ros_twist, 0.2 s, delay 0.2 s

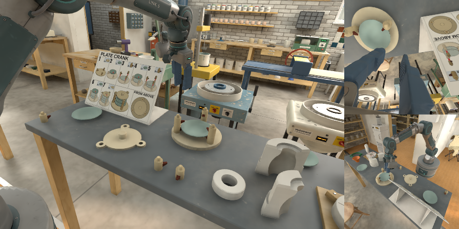R 695 -191 1073, 24 1 -97, 46 88 12, 40. Base. Camera -14 -467 1316, 82 34 -46, 41 -91 6

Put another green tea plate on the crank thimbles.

twist: {linear: {x: -0.120, y: 0.190, z: -0.066}, angular: {x: 0.08, y: 0.10, z: -0.47}}
gripper: {position: 0.040}
cmd_vel: {linear: {x: 0.000, y: 0.000}, angular: {z: 0.00}}
